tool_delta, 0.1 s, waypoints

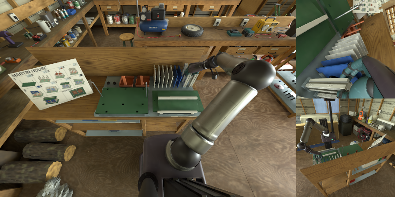R 332 559 609, 0 91 42, -100 0 0, 22, tips 15 27 125, 24 64 126, 7 64 126, -10 40 66, -21 39 60. Base. Head 0 56. Camera 725, 0 83 56, 100 0 0

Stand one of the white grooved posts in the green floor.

R500500500501500501485t501505498i500498500m500498499r500500499l500500500 B500500500 E498500
